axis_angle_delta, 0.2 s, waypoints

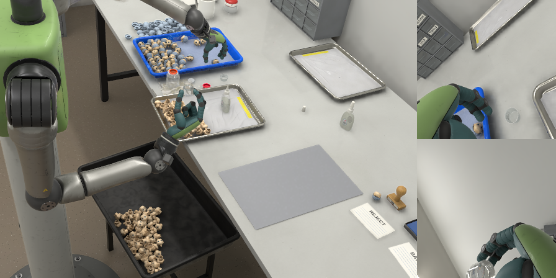R 460 2 315, 0 50 87, 100 2 -1, 24, tips 15 26 125, 24 65 125, 6 66 126, -10 43 56, -22 42 51. L 668 482 120, 0 10 -99, -94 -35 -3, 53, tips 15 -13 125, 24 -81 126, 6 -80 126, -10 -40 66, -21 -39 59. Camera 161 -1213 1233, 22 72 -65, 97 -22 8

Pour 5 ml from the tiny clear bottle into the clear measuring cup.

right position: 0.0 0.0 0.0; gripper: 0.9; thumb: 0.1 1.7 -0.5; index: -0.2 -0.8 -0.2; middle: 0.0 -1.0 -0.4; ring: 0.0 -0.1 0.0; little: 0.0 0.0 0.0
left position: 0.9 0.2 -1.1; rotation: -0.52 -0.33 0.79 7.3; gripper: 4.8; thumb: 0.0 -0.2 0.0; index: 0.0 0.3 0.0; middle: 0.0 0.3 0.0; ring: 0.0 0.0 0.0; little: 0.0 0.0 0.0
